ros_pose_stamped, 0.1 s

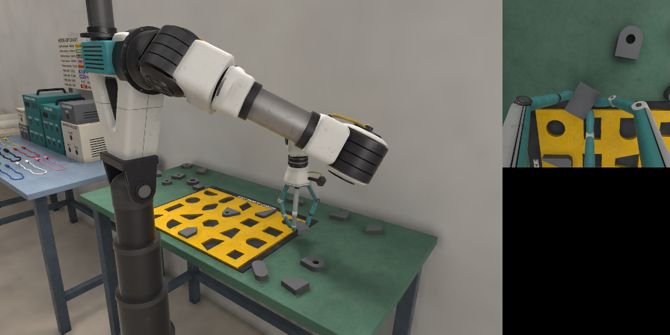R 440 -198 53, 2 -1 -100, -91 41 -3, 35, tips 0 -34 199, 11 15 196, -11 15 196. Base. Camera -358 -816 572, 66 68 -31, 72 -69 0
pose: {position: {x: 0.4402, y: -0.1984, z: 0.0529}, orientation: {x: -0.541, y: 0.841, z: -0.012, w: 0.007}}
gripper: {position: 0.0349}
thumb: {thumb_x: 0.0000, thumb_y: -0.0338, thumb_z: 0.1993}
index: {index_x: 0.0115, index_y: 0.0152, index_z: 0.1960}
middle: {middle_x: -0.0111, middle_y: 0.0152, middle_z: 0.1962}
base: {forward: 0.0000, left: 0.0000, turn_left: 0.000}

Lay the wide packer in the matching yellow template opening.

pose: {position: {x: 0.4159, y: -0.1392, z: 0.0513}, orientation: {x: -0.693, y: 0.721, z: -0.008, w: 0.009}}
gripper: {position: 0.0200}
thumb: {thumb_x: 0.0000, thumb_y: -0.0088, thumb_z: 0.1932}
index: {index_x: 0.0011, index_y: 0.0001, index_z: 0.1905}
middle: {middle_x: -0.0008, middle_y: 0.0002, middle_z: 0.1908}
base: {forward: 0.0000, left: -0.0001, turn_left: 0.000}
